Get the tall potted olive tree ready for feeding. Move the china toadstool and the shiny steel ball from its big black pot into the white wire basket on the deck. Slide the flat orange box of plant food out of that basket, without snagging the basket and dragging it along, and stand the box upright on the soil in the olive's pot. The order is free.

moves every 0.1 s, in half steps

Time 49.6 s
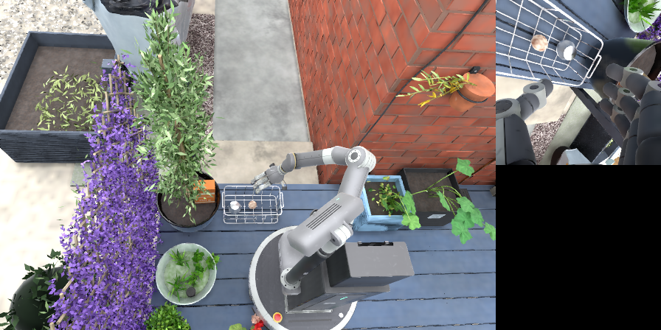C560 R562918451447584487426447458076t500449676i530548678m500549678r470548678e654788422

done
